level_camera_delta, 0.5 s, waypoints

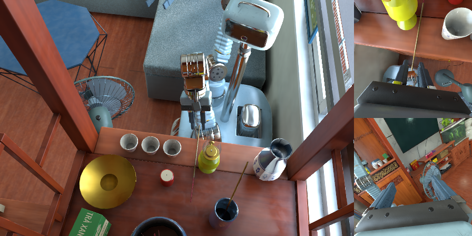R -85 1008 1188, -51 7 -86, -81 31 51, 94. L 84 922 494, 12 90 -42, -97 20 13, 26. Camera 1966, 1 87 49, 100 -1 0

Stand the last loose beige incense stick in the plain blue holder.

R500500500500500500500 L505527488505499500500
